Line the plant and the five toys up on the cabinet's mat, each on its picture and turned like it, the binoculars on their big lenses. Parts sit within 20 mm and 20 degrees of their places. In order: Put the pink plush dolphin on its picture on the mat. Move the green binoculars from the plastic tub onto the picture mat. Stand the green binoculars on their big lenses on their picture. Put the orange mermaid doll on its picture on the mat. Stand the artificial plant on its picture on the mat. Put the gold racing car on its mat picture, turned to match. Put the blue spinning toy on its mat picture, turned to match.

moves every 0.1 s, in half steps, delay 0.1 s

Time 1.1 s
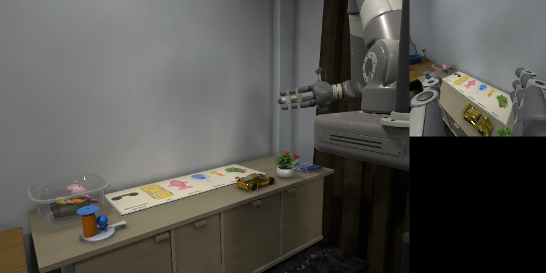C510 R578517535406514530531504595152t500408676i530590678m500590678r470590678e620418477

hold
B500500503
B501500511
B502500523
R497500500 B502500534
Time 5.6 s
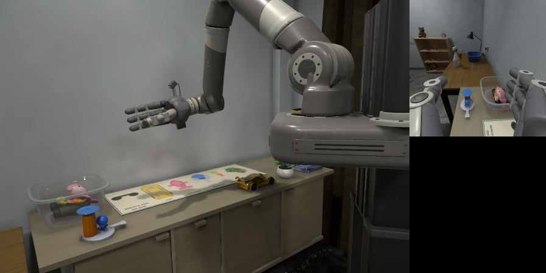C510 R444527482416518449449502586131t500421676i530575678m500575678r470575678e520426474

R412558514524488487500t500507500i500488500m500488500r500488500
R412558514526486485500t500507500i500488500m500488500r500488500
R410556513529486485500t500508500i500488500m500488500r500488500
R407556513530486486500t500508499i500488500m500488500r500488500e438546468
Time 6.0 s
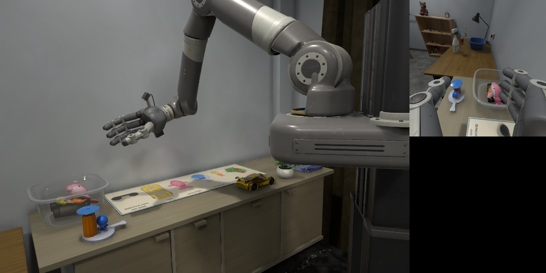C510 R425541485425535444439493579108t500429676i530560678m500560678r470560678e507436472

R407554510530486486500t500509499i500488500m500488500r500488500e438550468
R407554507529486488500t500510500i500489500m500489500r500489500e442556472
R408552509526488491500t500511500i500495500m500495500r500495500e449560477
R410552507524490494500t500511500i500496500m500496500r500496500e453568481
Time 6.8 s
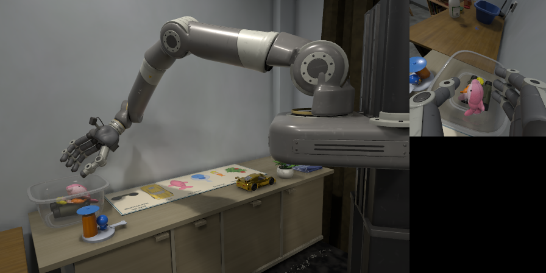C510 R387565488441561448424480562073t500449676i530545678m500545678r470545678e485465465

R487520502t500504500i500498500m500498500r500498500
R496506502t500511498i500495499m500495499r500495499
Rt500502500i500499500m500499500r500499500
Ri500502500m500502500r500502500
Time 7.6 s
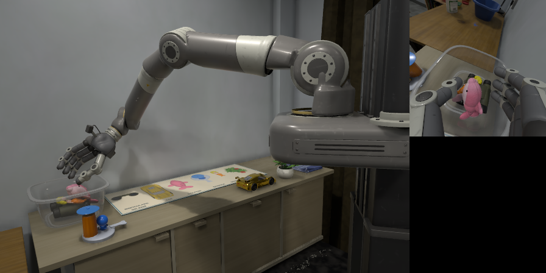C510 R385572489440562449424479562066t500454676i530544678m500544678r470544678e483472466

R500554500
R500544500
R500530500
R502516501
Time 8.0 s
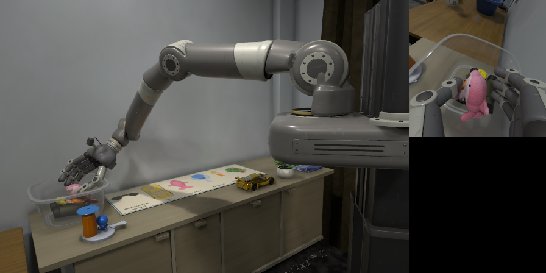C510 R385582489441562448424479562066t500454676i530544678m500544678r470544678e482481468

hold
hold
hold
Rt500504500i500496500m500496500r500496500
Rt500512500i500488500m500488500r500488500
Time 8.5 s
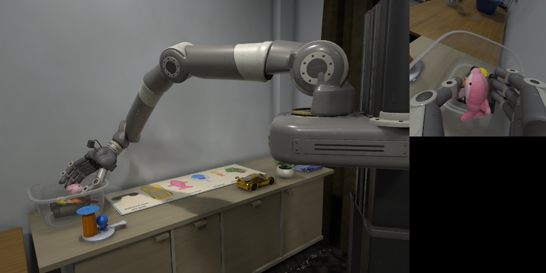C510 R385583489441562449424479562066t500454676i530544678m500544678r470544678e483482468

Rt500512500
Rt500512500i500488500m500488500r500488500
Rt500503499i500499500m500499500r500499500
Rt500507498i500497499m500497499r500497499
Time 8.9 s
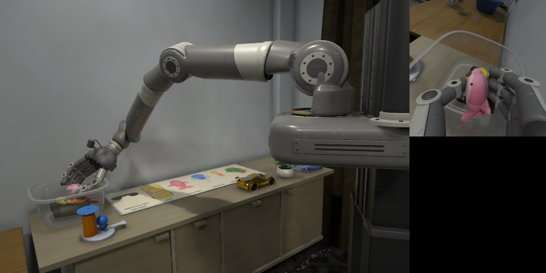C510 R385583489441562449424479562043t500466676i530531678m500532678r470532678e483482468

Rt500510497i500496499m500495499r500495499
Rt500511498i500494499m500493499r500493499
hold
Rt500507499i500497500
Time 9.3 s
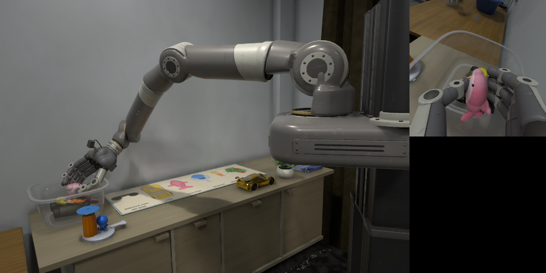C510 R385583489441562449424479562033t500473674i530527677m500529678r470529677e483482468

Rt500506499i500497500m500495499r500495499
hold
Rt500503500r500496500
R500496500t500500501m500497500r500498500
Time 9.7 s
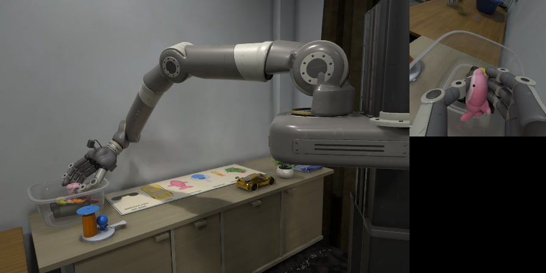C510 R385583489441562449424479562028t500476674i530524677m500527677r470526677e483482468

R500478500i500501500
R500456500t500499500i500501501e499466486
R500430500
R501414498500500500500m500498500r500499500
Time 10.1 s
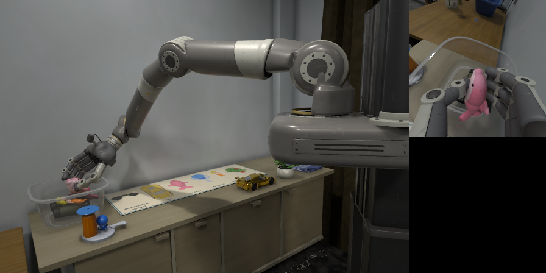C510 R385577489441562449424479562030t500473676i530525677m500527678r470526678e482478467

R507408504503506500500t500501500
R517414511503514500500t500501500
R535438527506522500500
R552466544508530497500t500501500i500501500e522422471
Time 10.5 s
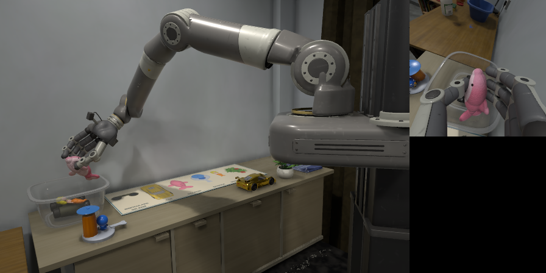C510 R388558491436563455430477568032t500472676i530525678m500527678r470527678e485461463

R556492548510534495500e517438470
R555508544509534492500m500499500e513454472
R550518540511534491500
R546520539511536491500
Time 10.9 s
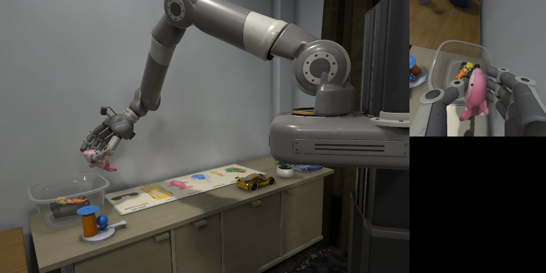C510 R400557502431568477448475582033t500471676i530526678m500527678r470527678e490446456

R544520535509536489500
R541518532509534489500
R537516531508534488500
R535516533508536488500
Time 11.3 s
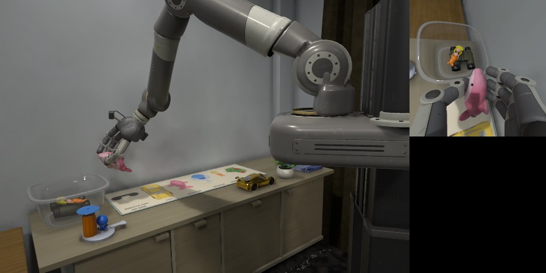C510 R410561510433574500470472591033t500471676i530526678m500527678r470527678e491440450

R537516531508536488500
R536516528506536487500
R533516529506536487500
R534514531506536490500
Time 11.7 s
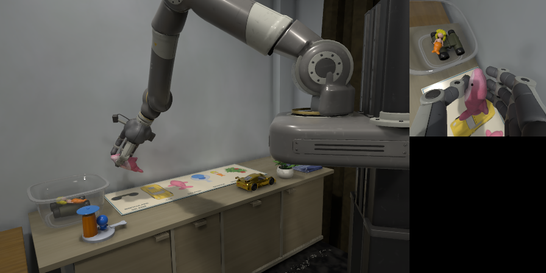C510 R418564518443579521493470595033t500471676i530526678m500527678r470527678e489439443

R535516530505538491500
R535516530505538491500
R534516531505536491500
R534514531505536494500
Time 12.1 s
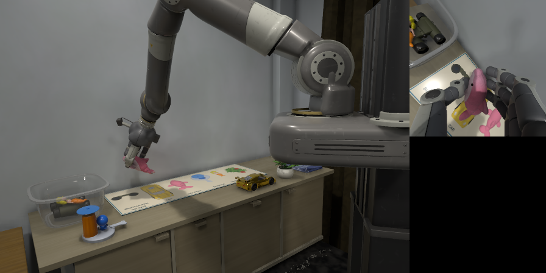C510 R427568525457582538518466592033t500471676i530526678m500527678r470527678e487440438

R531512529505532494500
R529512525505528494500
R528512526504526495500
R533512529504530495500
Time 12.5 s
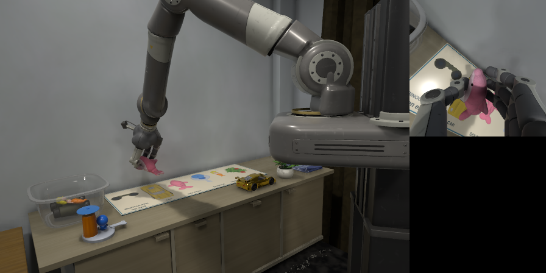C510 R434571531471582550538462584033t500471676i530526678m500527678r470527678e488440441

R538512535504536495500
R541516535505536494500
R541518535505536494500
R544518540504538493500
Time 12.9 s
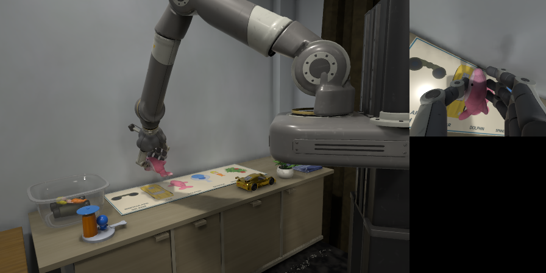C510 R443574539488581558557458570033t500471676i530526678m500527678r470527678e493440454

R549524544501538493500
R553528548501536493500
R552532547501534493500
R547536543500528494500
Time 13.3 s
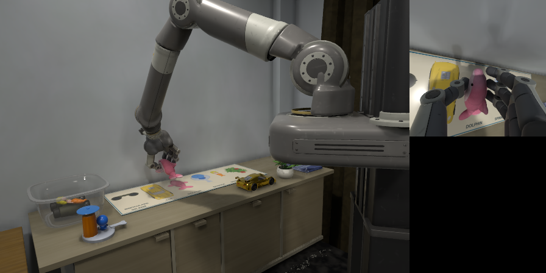C510 R454580549509580559573454551033t500471676i530526678m500527678r470527678e492447462

R541538535498522496500
R527536523498514496500
R512530513500508497500
R503518503
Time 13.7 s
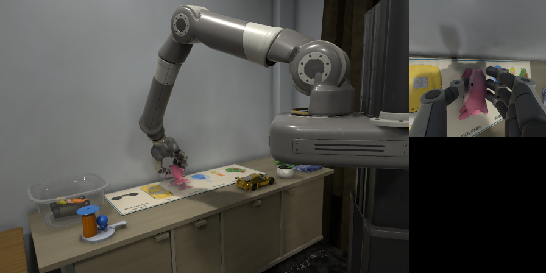C510 R462588556521580556578452540033t500471676i530526678m500527678r470527678e492456470

hold
R500498500
hold
hold
R500500500498500499500
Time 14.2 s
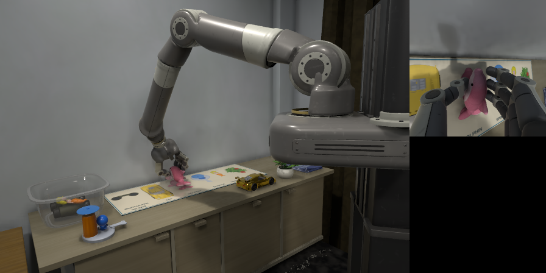C510 R462589556521580556578452539033t500471676i530526678m500527678r470527678e491458471

R503500500495498496500
R506504500491496492500
R505506497488496490500
R504508498489496488500
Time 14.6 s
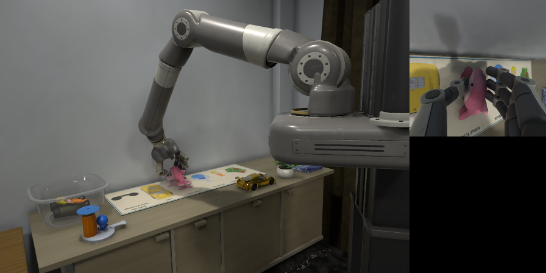C510 R463590556523581553576451542033t500471676i530526678m500527678r470527678e493459473

R503512500
R502516501497500497500
R500510500
hold
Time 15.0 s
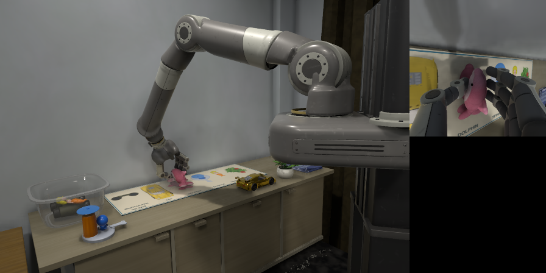C510 R464592556527583549572449546033t500471676i530526678m500527678r470527678e494462477

hold
hold
Rt500501500r500499500
R500498500t500497500i500504500m500502500r500503500
Rt500490500i500511500m500509500r500510500
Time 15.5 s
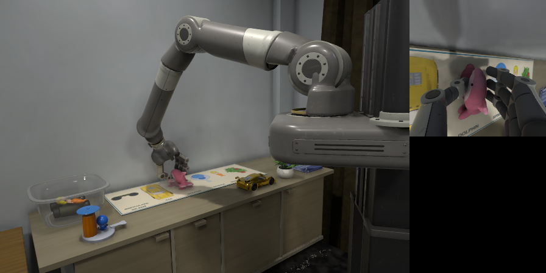C510 R464593556527583549572449546033t500471676i530526678m500527679r470527678e494462477

R500496500t500486500i500515500m500513500r500514500
R498496499t500488499m500512499r500512500
R500494497m500507499r500507500
R497478492500502500500
